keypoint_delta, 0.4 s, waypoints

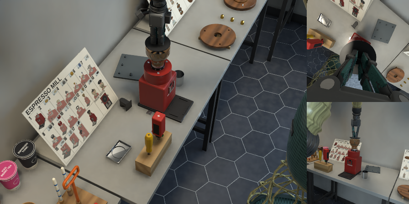R 13 1075 1273, 0 100 1, 21 -1 98, 14. Base. Camera 1452, 0 75 66, 100 0 0

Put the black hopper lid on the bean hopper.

R501507500502499504500499495 B500500500
